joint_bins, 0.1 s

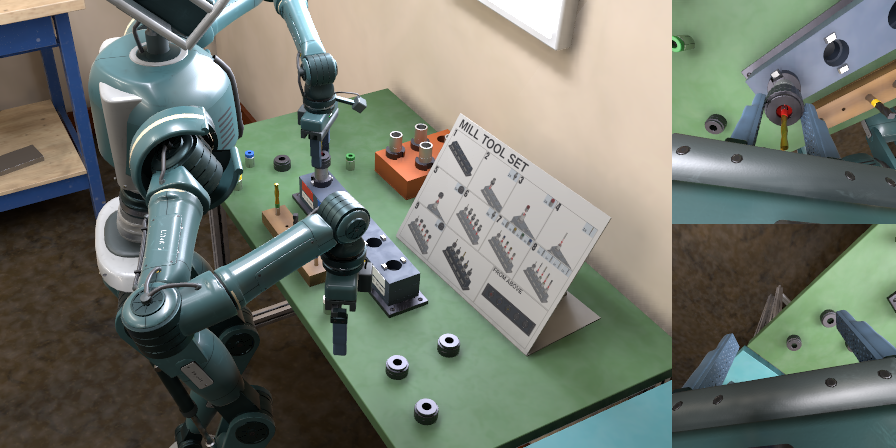R joints 120 109 -107 127 -91 105 -143, 261 -450 1030, 0 0 -100, 29 96 -1, 110. L joints 102 40 -112 126 -91 74 53, 343 133 962, 0 1 -100, -52 -86 -1, 41. Torso joints 434. Base. Camera 35 -1441 2014, 17 77 -61, 98 -21 0

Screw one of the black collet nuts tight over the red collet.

128 128 128 128 128 128 128 255 127 128 129 128 127 129 88 69 128 128 128 128
